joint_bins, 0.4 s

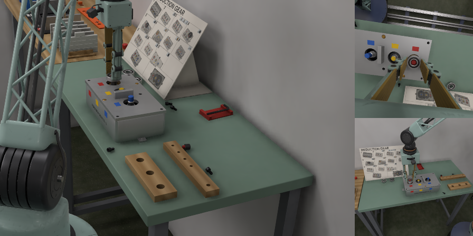R joints 33 29 102 0 49 56, 645 -403 132, 0 0 -100, 100 1 0, 45. Torso joints 26. Base. Camera -1006 161 869, 80 -39 -46, -41 -91 5

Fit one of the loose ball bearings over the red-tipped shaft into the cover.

128 130 130 128 125 128 51 128 128 128 128
